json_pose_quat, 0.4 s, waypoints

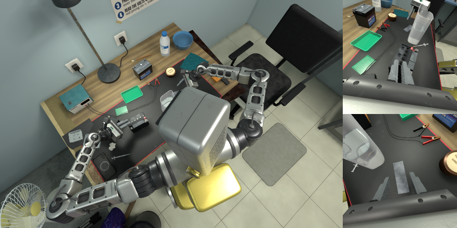R 479 -146 59, 6 57 -82, 99 -11 0, 52. L 380 236 111, 30 -77 -56, -93 -36 0, 10. Base. Camera 26 120 1019, 31 -14 -94, -40 -92 0
{"right": {"position": [0.479, -0.146, 0.059], "rotation": [0.202, -0.709, -0.637, -0.225], "gripper": 0.052}, "left": {"position": [0.380, 0.236, 0.111], "rotation": [0.264, 0.729, -0.498, 0.389], "gripper": 0.010}, "base": [0.000, 0.000, 0.000]}

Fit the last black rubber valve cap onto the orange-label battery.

{"left": {"position": [0.380, 0.235, 0.103], "rotation": [0.263, 0.734, -0.495, 0.384], "gripper": 0.008}}
